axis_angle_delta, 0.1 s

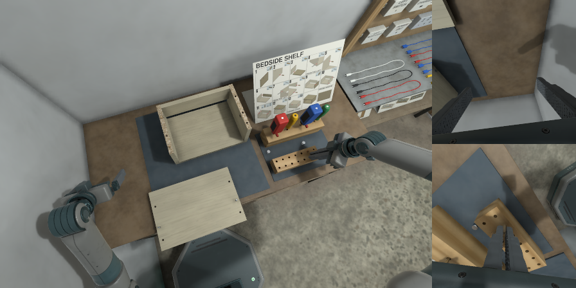R 428 -566 927, 22 22 -95, -70 71 0, 6. L 572 256 1037, 57 0 -82, 0 100 0, 128. Base. Camera 301 -80 1810, 33 -11 -94, -32 -95 0

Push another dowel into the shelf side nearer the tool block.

right position: 0.0 0.2 4.2; rotation: 0.55 0.45 0.70 0.1; gripper: 0.0
left position: 0.0 0.0 0.0
base: 0.0 0.0 0.0
